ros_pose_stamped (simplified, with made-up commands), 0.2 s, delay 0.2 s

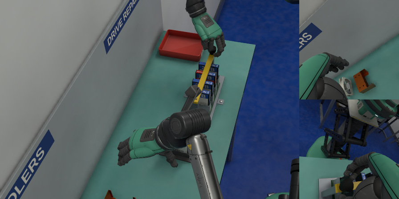R 490 -332 147, 0 -1 -100, -82 57 0, 36, tips 15 21 124, 24 72 125, 6 72 126, -10 41 64, -22 39 59. L 524 211 272, 0 0 -100, -100 0 0, 96, tips 15 12 123, 21 -106 124, 4 -106 125, -13 -107 122, -28 -104 102. Camera 304 638 1044, 27 -59 -76, -94 -32 -9
right_pose: {position: {x: 0.4905, y: -0.3320, z: 0.1475}, orientation: {x: 0.463, y: -0.886, z: 0.003, w: 0.003}}
right_gripper: {position: 0.0359}
right_thumb: {thumb_x: 0.0151, thumb_y: 0.0212, thumb_z: 0.1245}
right_index: {index_x: 0.0240, index_y: 0.0719, index_z: 0.1255}
right_middle: {middle_x: 0.0065, middle_y: 0.0724, middle_z: 0.1257}
right_ring: {ring_x: -0.0099, ring_y: 0.0409, ring_z: 0.0643}
right_little: {little_x: -0.0216, little_y: 0.0394, little_z: 0.0587}
left_pose: {position: {x: 0.5236, y: 0.2115, z: 0.2722}, orientation: {x: 0.707, y: -0.707, z: 0.000, w: 0.000}}
left_gripper: {position: 0.0960}
left_thumb: {thumb_x: 0.0151, thumb_y: 0.0120, thumb_z: 0.1231}
left_index: {index_x: 0.0211, index_y: -0.1057, index_z: 0.1242}
left_middle: {middle_x: 0.0040, middle_y: -0.1062, middle_z: 0.1253}
left_ring: {ring_x: -0.0125, ring_y: -0.1069, ring_z: 0.1215}
left_little: {little_x: -0.0281, little_y: -0.1044, little_z: 0.1022}

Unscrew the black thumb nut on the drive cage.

right_pose: {position: {x: 0.4892, y: -0.3316, z: 0.1482}, orientation: {x: 0.031, y: -1.000, z: 0.004, w: 0.000}}
right_gripper: {position: 0.0357}
right_thumb: {thumb_x: 0.0147, thumb_y: 0.0205, thumb_z: 0.1245}
right_index: {index_x: 0.0240, index_y: 0.0720, index_z: 0.1255}
right_middle: {middle_x: 0.0065, middle_y: 0.0726, middle_z: 0.1257}
right_ring: {ring_x: -0.0099, ring_y: 0.0399, ring_z: 0.0658}
right_little: {little_x: -0.0214, little_y: 0.0394, little_z: 0.0587}
left_pose: {position: {x: 0.5232, y: 0.2115, z: 0.2726}, orientation: {x: 0.707, y: -0.707, z: 0.000, w: 0.000}}
